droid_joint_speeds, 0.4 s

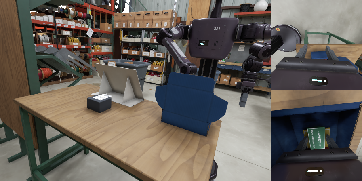R joints 82 5 -126 72 -52 2 71, 476 -33 31, 1 0 -100, -100 0 -1, 64. L joints 97 65 -122 124 -60 -21 55, 398 254 161, 21 0 -98, 98 0 21, 64. Torso joints 893. Base. Camera 1330 159 427, -82 -50 -29, -54 84 6

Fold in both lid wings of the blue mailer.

[0.07, 0.04, 0.04, 0.09, -0.05, 0.00, 0.02, 0.42, 0.07, 0.00, 0.06, 0.01, -0.11, 0.12, 0.05, 0.67, 0.001, 0.000, 0.000, 0.000]
